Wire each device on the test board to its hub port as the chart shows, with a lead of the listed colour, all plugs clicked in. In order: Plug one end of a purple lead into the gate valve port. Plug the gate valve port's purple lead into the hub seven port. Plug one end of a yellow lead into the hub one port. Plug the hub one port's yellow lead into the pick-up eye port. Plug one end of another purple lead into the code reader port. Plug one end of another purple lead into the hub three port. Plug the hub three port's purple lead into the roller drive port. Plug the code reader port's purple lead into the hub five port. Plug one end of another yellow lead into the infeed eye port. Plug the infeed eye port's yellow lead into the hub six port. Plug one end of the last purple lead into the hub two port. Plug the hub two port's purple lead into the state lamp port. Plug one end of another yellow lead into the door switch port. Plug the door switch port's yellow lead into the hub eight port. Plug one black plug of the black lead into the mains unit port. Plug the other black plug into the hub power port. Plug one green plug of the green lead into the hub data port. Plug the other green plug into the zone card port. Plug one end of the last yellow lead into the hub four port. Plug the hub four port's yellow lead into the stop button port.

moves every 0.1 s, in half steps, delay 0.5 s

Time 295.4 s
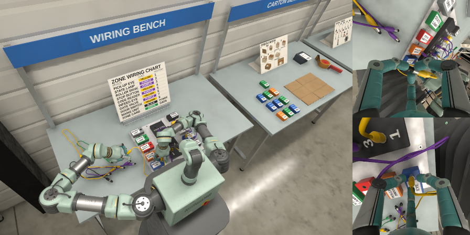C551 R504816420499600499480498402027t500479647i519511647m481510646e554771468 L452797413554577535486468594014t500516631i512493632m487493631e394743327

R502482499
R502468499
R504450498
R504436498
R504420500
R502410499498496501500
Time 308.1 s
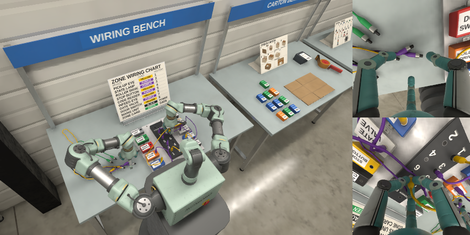C551 R515809469501600500434500425008t500488646i509505647m488506646e584761472 L454819416500600500569500572074t500545647i539478646m461478646e409729371

R500520496 L481520560499508503500
R500522496 L480526567499508503500
R500524496 L483532557500508500500
R500522496 L487536542500506500500
R500522496 L492538523
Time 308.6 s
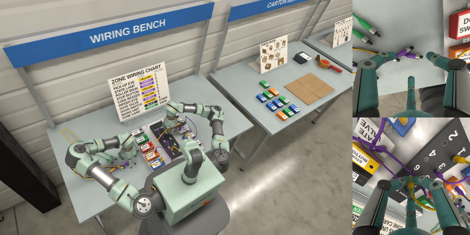C551 R515809469500600500434500425008t500488646i509505647m488506646e584762472 L454819418500600500570500572074t500545647i539478646m461478646e410730373

R498522496 L496536510
R501522497 L499528498
R501524497 L502520490
R501524497 L506510478
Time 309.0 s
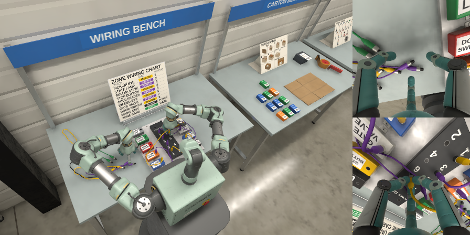C551 R515813469500600500434500425008t500488646i509505647m488507646e584764471 L451824428499600499573501569074t500545647i539478646m461478646e413734378

R501526497 L510506468
L512500460
R502520499 L514498460
R502516499500500500500 L511498463
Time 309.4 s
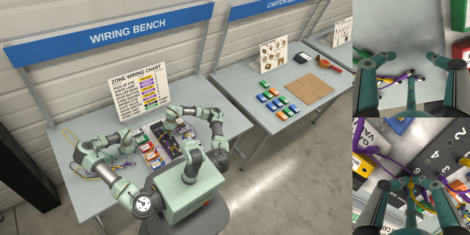C551 R515816469500600500434500425008t500488646i509505646m488507646e584766471 L450829430499600499574501568074t500545647i539478646m461478646e414737380

L509498468
L501500482
L496498495
L492498506
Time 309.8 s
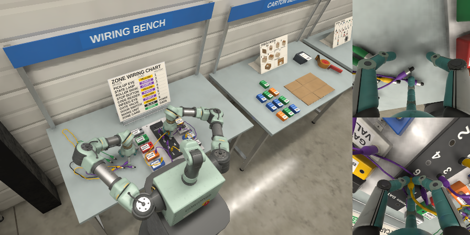C551 R515817469500600500434500425008t500488646i509505646m488506646e585767471 L451831426499600499574501568073t500545647i539478646m461478646e413738378

L492498508
hold
hold
hold
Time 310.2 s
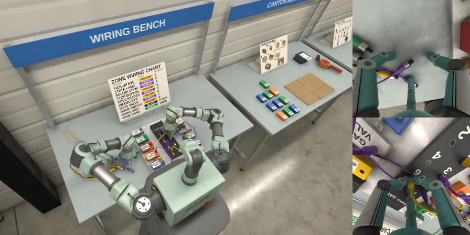C551 R515817469499600501434500425008t500488646i509505646m488506646e585767471 L453830421499600500574501568073t500545647i539478646m461478646e411738376

L500498500
hold
hold
hold
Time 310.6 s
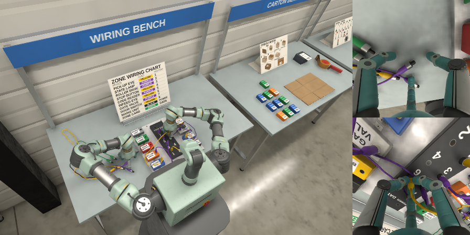C551 R515817469499600501434500425008t500488646i509505646m488506646e585767471 L451830422499600499574501568073t500545647i539478646m461478646e411738376

hold
L501500502
hold
hold
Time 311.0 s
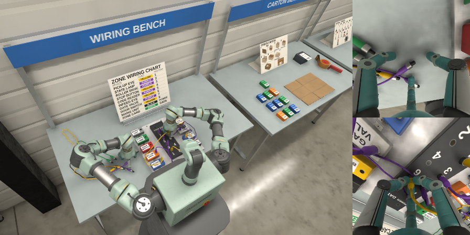C551 R515817469499600501434500425008t500488646i509505646m488506646e585767471 L451830422499600499574501568073t500545647i539478646m461478646e411738376

L500498500
hold
hold
hold
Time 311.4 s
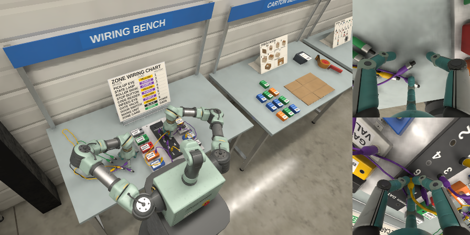C551 R515817469500600501434500425008t500488646i509505646m488506646e585767471 L451830422499600499574501568073t500545647i539478646m461478646e411738376

hold
L499498498500496500500
L499498498500492500500
L498500496502486499500
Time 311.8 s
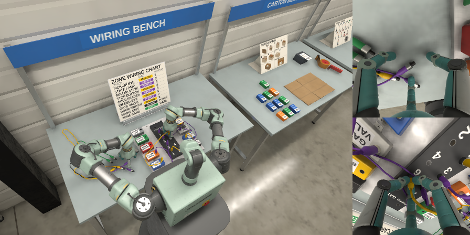C551 R515817469500600501434500425008t500488646i509505646m488506646e585767471 L451831422499600499574501568073t500545647i539478646m461478646e411738376

L500500496502484499500t500496496i495503495m505502495
L500500496502486499500t500491491i489507486m511506486
Lt500488487i489506487m511506487
L499500498t500488490i491505492m510506492
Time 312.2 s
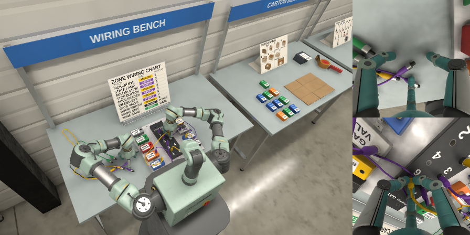C551 R515817469500600501434500425008t500488646i509505646m488506646e585767471 L451830422499600499573501568073t500545647i539478646m461478646e411738376

Li492505498m509505498
L500502500t500496498i496502499m504503499
L500502500t500497499i495503499m504503499
Lt500495500m502501500
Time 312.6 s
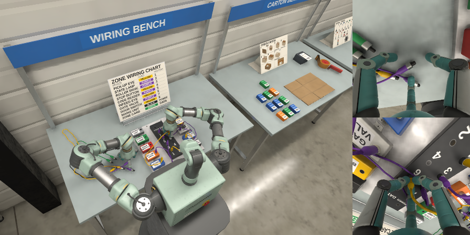C551 R515817469500600501434500425008t500488646i509505646m488506646e585767471 L451831422500600500568500574056t500538640i530483638m470482638e410738375

Lt500504501i496502498m504502498
L500500500t500497500i499500500m501500500
L500502500t500496498i496502498m504502498
Lt500490496i492505496m508505496
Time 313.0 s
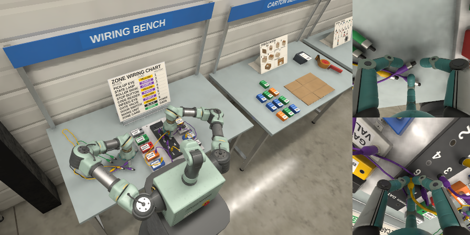C551 R515817469500600501434500425008t500488646i509505646m488506646e585767471 L451831422500600500567500574037t500528633i523487633m478487633e410739375

L499506498t500498500i501500501m499500501
L501510497
L501514497t500503502m495497503
L500514500
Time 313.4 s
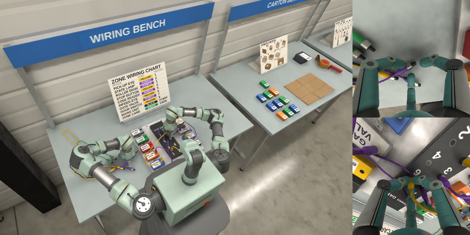C551 R515817469500600501434500425008t500488646i509505646m488506646e585767471 L451831422500600500567500574032t500528633i519489631m481489632e410739375

L500510500
hold
hold
Lt500495500i497502500m504502500
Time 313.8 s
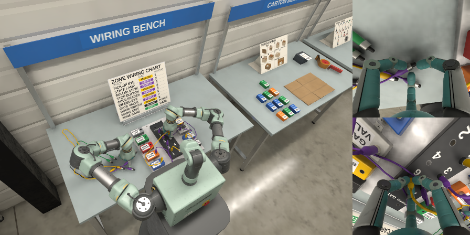C551 R515817469500600501434500425008t500488646i509505646m488506646e585767471 L451832422500600500567500574025t500522632i517490631m483490632e410739376

Lt500494500i496502500
Li496502500m504502500
Lt500501500i499500500m501500500
Lt500498498i495503497m505503497
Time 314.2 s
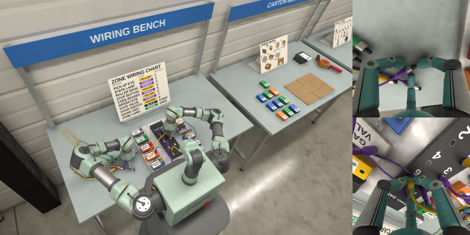C551 R515817469500600501434500425008t500488646i509505646m488506646e585767471 L451834422500600500567500574029t500523632i520489632m480489633e410741376

Lt500495497i492505495m509505495
Li493504496m507504495
Lm506503496
Lt500496498i493503496m507503496
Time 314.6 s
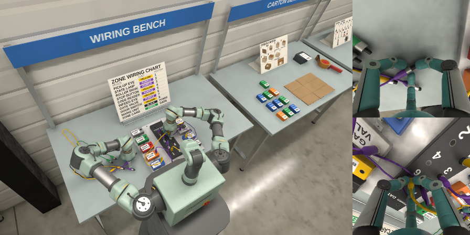C551 R515817469500600501434500425008t500488646i509505646m488506646e585767471 L451834422500600500567500574021t500518633i516491632m484491633e410741376

Li492503495m508503495
Li492502496m508502496
L500492500t500498499i493502496m507502496
L500482500
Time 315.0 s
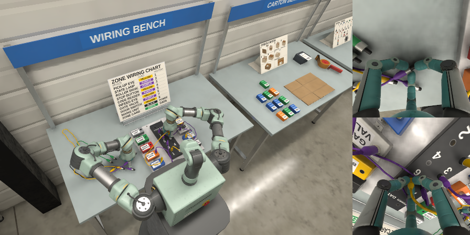C551 R515817469500600501434500425008t500488646i509505646m488506646e585767471 L451834422500600500567500574015t500515631i514493631m486493631e410741376

L500464500m507501496
L502452499i492502495m508502495
L501452497t500496498i490503494m510503494e502462495
L501460497t500496497i489504493m511504493
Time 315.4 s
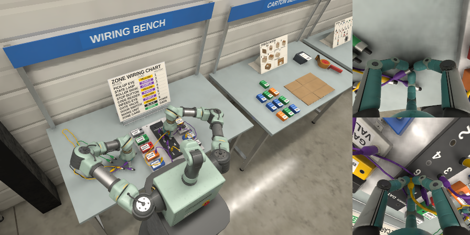C551 R515817469500600501434500425008t500488646i509505646m488506646e585767471 L451834422500600500567500574014t500514631i514493631m486493631e410741376

hold
Lt500496498
L500494500i488504492m512504492
hold
